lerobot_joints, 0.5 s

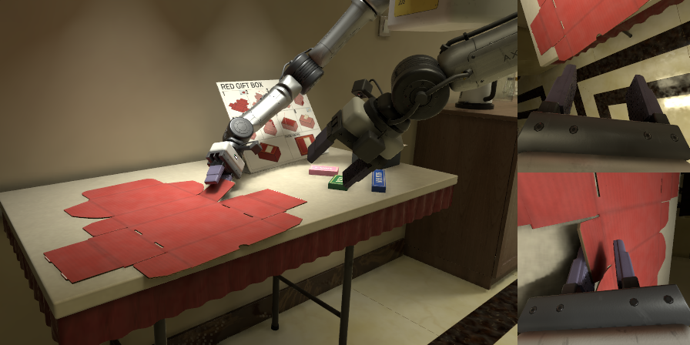R joints 39 14 -72 55 94 -20 -131, 575 -1 31, 39 70 -60, 52 37 77, 26. L joints -3 76 -33 111 79 -22 -81, 407 388 177, 52 -45 -73, -82 0 -58, 64. Torso joints 474. Base. Camera 621 1006 338, -15 -95 -27, -99 15 1
{"right_j1.pos": 39.0, "right_j2.pos": 14.4, "right_j3.pos": -71.8, "right_j4.pos": 55.2, "right_j5.pos": 94.1, "right_j6.pos": -19.8, "right_j7.pos": -131.0, "right_grip.pos": 28, "left_j1.pos": -2.6, "left_j2.pos": 75.6, "left_j3.pos": -33.3, "left_j4.pos": 110.7, "left_j5.pos": 79.0, "left_j6.pos": -21.6, "left_j7.pos": -81.4, "left_grip.pos": 68, "t1.pos": 474.2, "forward.pos": 0.0, "left.pos": 0.0, "turn_left.pos": 0.0}

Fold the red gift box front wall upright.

{"right_j1.pos": 39.0, "right_j2.pos": 14.4, "right_j3.pos": -71.8, "right_j4.pos": 55.2, "right_j5.pos": 94.1, "right_j6.pos": -19.7, "right_j7.pos": -131.0, "right_grip.pos": 0, "left_j1.pos": -2.6, "left_j2.pos": 75.6, "left_j3.pos": -33.3, "left_j4.pos": 110.7, "left_j5.pos": 79.1, "left_j6.pos": -21.6, "left_j7.pos": -81.4, "left_grip.pos": 68, "t1.pos": 474.2, "forward.pos": -0.1, "left.pos": 0.0, "turn_left.pos": 0.0}
